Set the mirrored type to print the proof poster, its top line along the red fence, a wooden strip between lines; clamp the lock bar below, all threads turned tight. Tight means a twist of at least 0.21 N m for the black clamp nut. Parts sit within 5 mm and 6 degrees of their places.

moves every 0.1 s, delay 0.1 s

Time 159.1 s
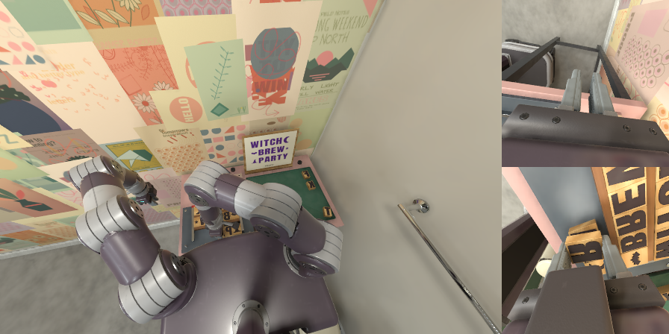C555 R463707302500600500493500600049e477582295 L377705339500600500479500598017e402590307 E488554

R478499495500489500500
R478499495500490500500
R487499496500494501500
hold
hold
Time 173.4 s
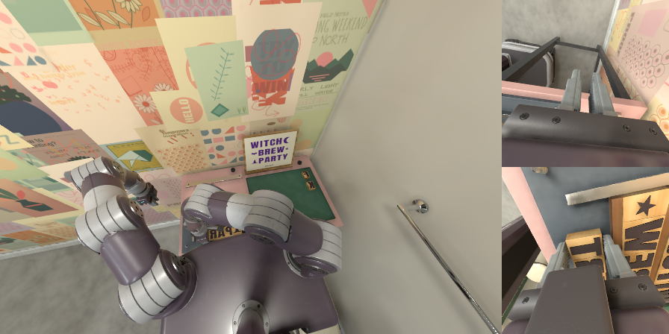C555 R447716299499600500480499598055e475596289 L377706339500600500479500598017e402591306 E488554

R510476506500505500500
R527479518500514500500
R541487529500521500503
R549494535500525499500
R551498537500527499500
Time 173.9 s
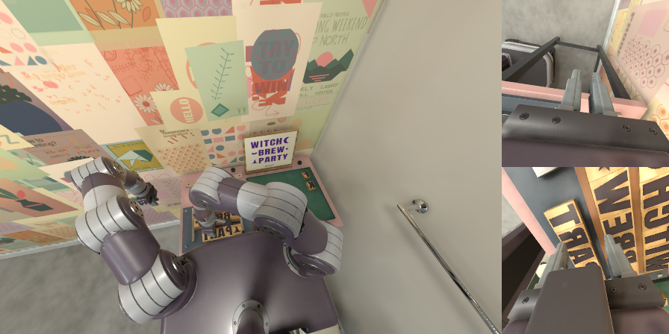C555 R459708308499600500501500600058e481586295 L377706339500600500479500598017e402591307 E488554

R551499537500527499500
R552500536500527499500
R552500537500528499500
R552500537501528500500
R553499537501527500500
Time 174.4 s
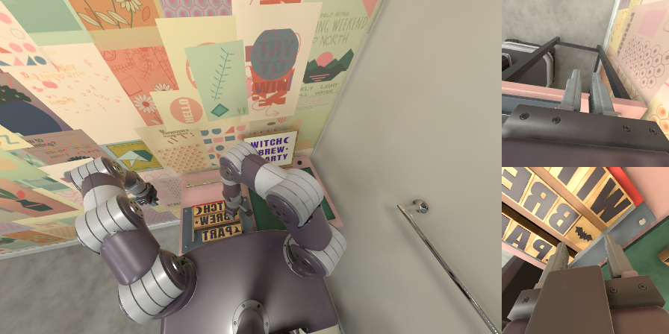C555 R486708327499600500549500587058e496584313 L377706338500600500479500598017e402591306 E488554

R553500537501527499500
R552500537500527499500
R551500537500527499500
R551499537501527499500
R545499531501523499500
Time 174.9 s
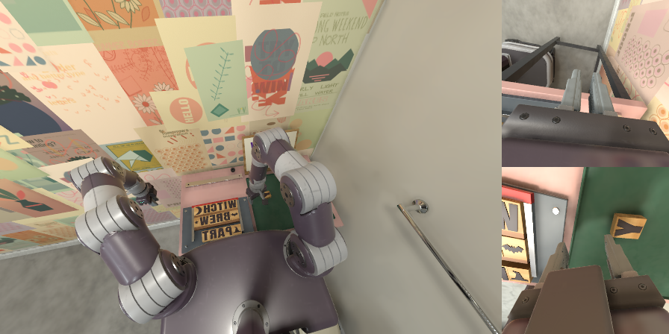C555 R514708348500600500587500550058e521584330 L376706338500600500479500598017e402591306 E488554

R534500522500517499500
R521499514501511499500
R510499506
hold
hold
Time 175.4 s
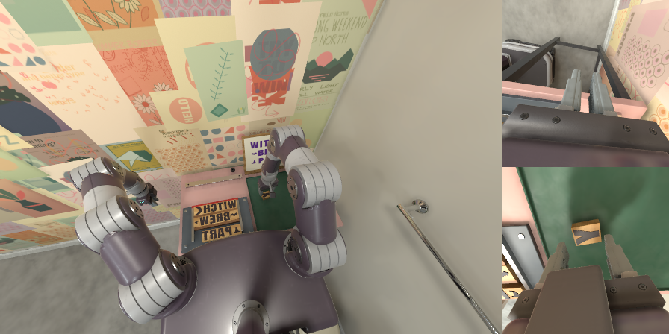C555 R524708355500600501594500534058e528585333 L376706338500600500479500598017e401591306 E488554

R501500499500500500500
hold
R501499500
hold
R501504500
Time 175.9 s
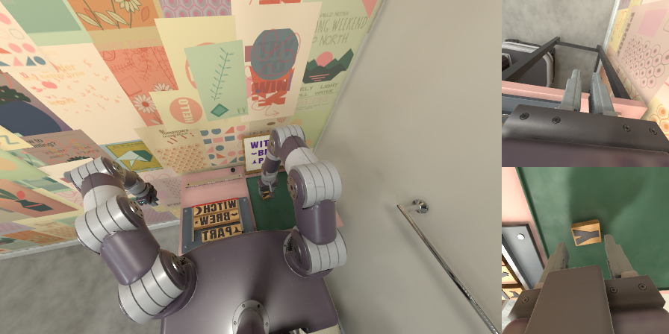C555 R524708355500600500594500534058e528585333 L376706338500600500479500598017e401591306 E488554

R502513500
R503520500
R503521500
R502519500
R501516499
